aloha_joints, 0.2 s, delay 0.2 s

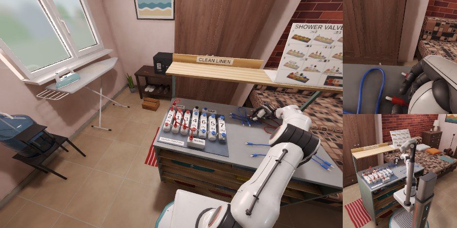R joints 33 60 53 34 47 -44, 842 -319 863, 18 41 -90, 93 -37 2, 12, tips 24 43 155, 25 90 156, 9 62 105, -14 57 94, -31 55 85. Torso joints 470. Base. Head 14 43. Camera 23 174 1541, 71 17 -69, 23 -97 0
[0.576, 1.039, 0.920, 0.594, 0.823, -0.765, 0.09, 0.024, 0.043, 0.155, 0.025, 0.090, 0.156, 0.009, 0.062, 0.105, -0.014, 0.057, 0.094, -0.031, 0.055, 0.085, 0.470, 0.000, 0.000, 0.000, 0.236, 0.757]

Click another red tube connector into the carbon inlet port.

[0.575, 1.049, 0.917, 0.603, 0.816, -0.772, 0.08, 0.024, 0.044, 0.155, 0.025, 0.090, 0.156, 0.009, 0.062, 0.105, -0.014, 0.057, 0.094, -0.030, 0.056, 0.085, 0.470, 0.000, 0.000, 0.000, 0.236, 0.757]
